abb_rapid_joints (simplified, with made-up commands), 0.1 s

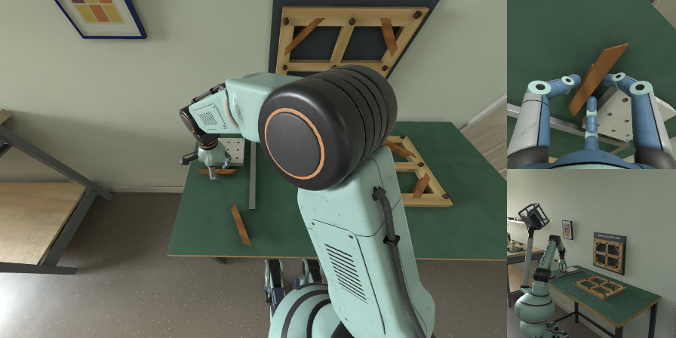R joints -41 30 87 -9 55 45, 402 353 19, 0 0 -100, 100 1 0, 39, tips 0 -27 146, 24 14 146, -23 14 146. Torso joints 183. Base. Camera 49 211 560, 55 1 -83, 1 -100 0
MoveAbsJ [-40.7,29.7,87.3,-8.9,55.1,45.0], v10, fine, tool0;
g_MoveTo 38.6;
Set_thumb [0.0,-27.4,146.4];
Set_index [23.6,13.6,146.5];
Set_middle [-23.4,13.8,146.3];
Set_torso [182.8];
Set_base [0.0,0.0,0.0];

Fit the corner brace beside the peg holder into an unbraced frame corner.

MoveAbsJ [-40.6,29.9,87.6,-9.0,54.6,45.0], v40, fine, tool0;
g_MoveTo 17.0;
Set_thumb [0.0,-16.7,146.4];
Set_index [14.4,8.1,146.4];
Set_middle [-13.4,7.8,146.2];
Set_base [0.0,0.1,0.0];
